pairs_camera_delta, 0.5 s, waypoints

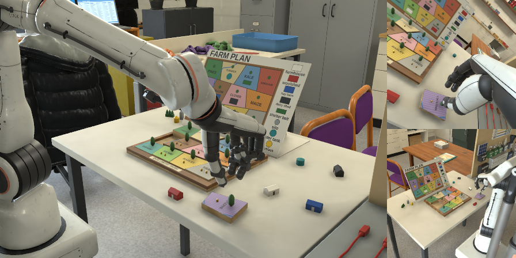R 80 100 840, 9 91 41, 71 -35 61, 24, tips 21 44 177, 34 89 178, 9 89 178, -14 57 94, -30 56 84. Base. Camera 1284, -1 -93 -35

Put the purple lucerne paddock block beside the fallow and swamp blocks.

position x=+5 y=+19 z=-10 rotation rx=-0.3 ry=-4.0 rz=-1.1 grip=-1 thumb thumb_x=+0 thumb_y=-1 thumb_z=+0 middle middle_x=+0 middle_y=+0 middle_z=+0 ring ring_x=+0 ring_y=+0 ring_z=+0 little little_x=+0 little_y=+0 little_z=+0 | base forward=+0 left=+0 turn_left=+0.0
